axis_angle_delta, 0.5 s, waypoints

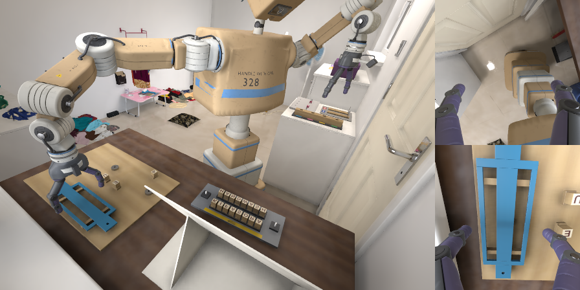R 132 -708 796, 0 1 -100, -44 90 1, 108, tips 0 -63 146, 0 62 147. L 308 200 1090, 0 0 -100, 0 -100 0, 126, tips 0 75 146, 0 -74 147. Base. Camera 693 -632 1292, -68 50 -54, 54 84 10

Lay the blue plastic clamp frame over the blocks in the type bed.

right position: 0.0 -0.6 -0.4; rotation: -0.98 0.18 0.08 0.6; gripper: 10.9; thumb: 0.0 0.0 0.0; index: 0.0 0.0 0.0
left position: 0.0 0.0 0.0; rotation: 0.27 -0.95 -0.12 0.1
base: 0.0 0.0 0.0
